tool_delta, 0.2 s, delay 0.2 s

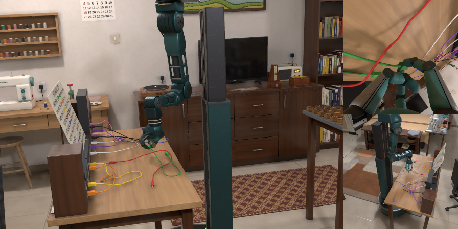R -135 578 1779, -25 82 51, -36 -57 74, 23, tips 0 30 106, 13 7 150, -13 7 149. Base. Camera 628, -1 23 97, 100 5 0

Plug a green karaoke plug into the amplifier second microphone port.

R544528512499518474485t500500501i482490489m517490489 B500500500
